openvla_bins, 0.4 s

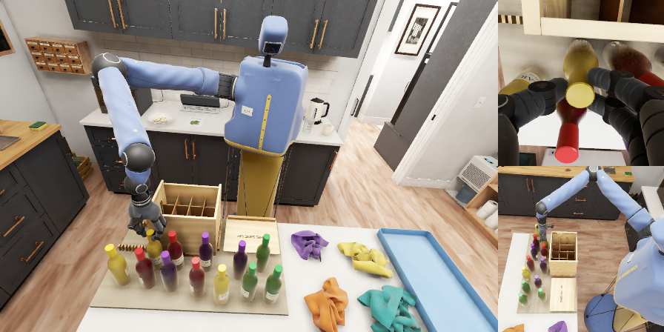R -388 266 893, -9 80 59, 100 8 5, 17, tips 0 -24 176, 15 16 177, -15 15 178. Base. Camera 1016, 9 -80 -59

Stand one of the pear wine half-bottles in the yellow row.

133 83 95 128 127 127 3 128 134 124 128 123 125 128 123 125 128 128 128
